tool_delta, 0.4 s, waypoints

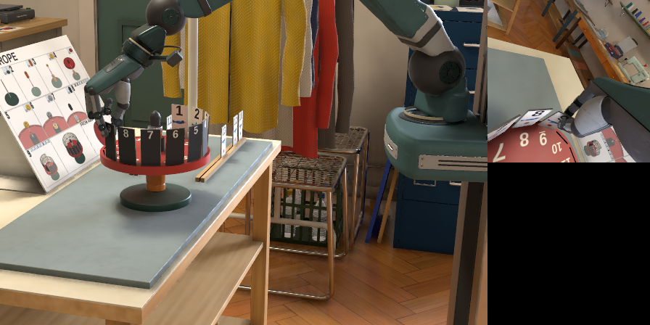R -242 372 1457, -2 100 5, -93 0 -36, 0, tips 15 40 124, 16 53 126, 7 44 68. Camera 541, 1 28 96, 100 -2 0

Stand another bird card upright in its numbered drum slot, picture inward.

R523490499499490482500t501501500i500499500m500500501
